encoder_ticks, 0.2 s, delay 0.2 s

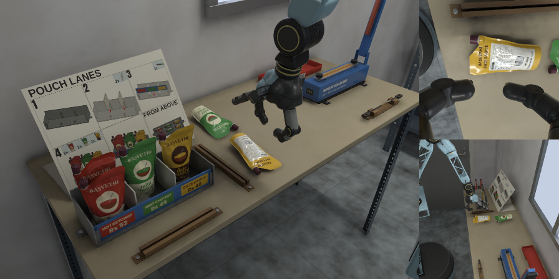R joints 6 27 -3 133 -4 9 15, 572 -90 137, 19 -7 -98, 93 -32 20, 35, tips 0 -30 158, 30 125 156, 0 28 160, -30 116 164. Torso joints 579. Base. Camera 197 632 642, 52 -64 -56, -78 -63 0
2116,2354,2011,3557,1999,2155,2215,35,0,-30,158,30,125,156,0,28,160,-30,116,164,579,0,0,2048

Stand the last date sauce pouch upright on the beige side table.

2118,2432,2006,3554,2001,2079,2216,35,0,-31,158,30,124,157,0,27,160,-30,122,160,579,0,0,2048
